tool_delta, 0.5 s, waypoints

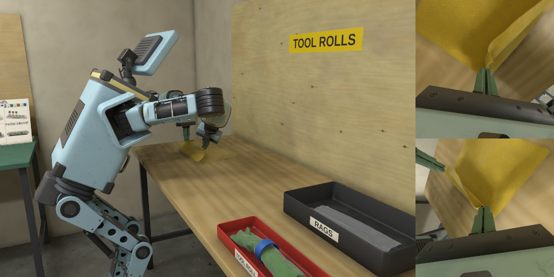R -24 420 1564, -24 79 56, 89 41 -21, 2. L -126 434 1774, 2 99 -12, -63 -8 -78, 2. Base. Camera 501, -1 24 97, 100 2 0

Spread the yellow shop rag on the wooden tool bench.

R508524516496497540498 L507486513504497485498 B500500500
